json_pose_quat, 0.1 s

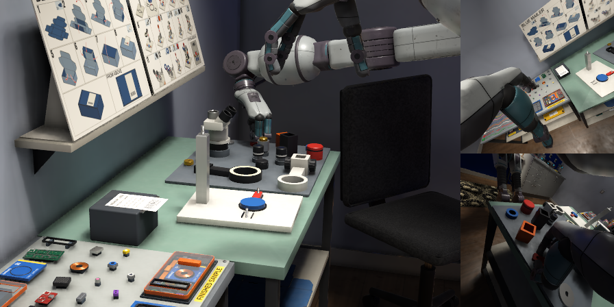R 827 -452 7, -3 3 -100, -50 86 4, 4, tips 24 39 133, 27 73 135, 9 54 87. L 567 445 426, 0 0 -100, -100 0 0, 119, tips 22 14 152, 30 -130 154, 6 -130 154. Base. Camera 436 1715 662, 21 -93 -30, -98 -22 1
{"right": {"position": [0.827, -0.452, 0.007], "rotation": [0.009, 0.260, -0.965, -0.018], "gripper": 0.004, "thumb": [0.024, 0.039, 0.133], "index": [0.027, 0.073, 0.135], "middle": [0.009, 0.054, 0.087]}, "left": {"position": [0.567, 0.445, 0.426], "rotation": [0.000, 0.707, -0.708, 0.001], "gripper": 0.119, "thumb": [0.022, 0.014, 0.152], "index": [0.030, -0.130, 0.154], "middle": [0.006, -0.130, 0.154]}, "base": [0.000, 0.000, 0.000]}

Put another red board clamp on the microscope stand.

{"right": {"position": [0.826, -0.452, 0.006], "gripper": 0.000, "thumb": [0.025, 0.043, 0.132], "index": [0.028, 0.069, 0.134], "middle": [0.009, 0.054, 0.083]}}
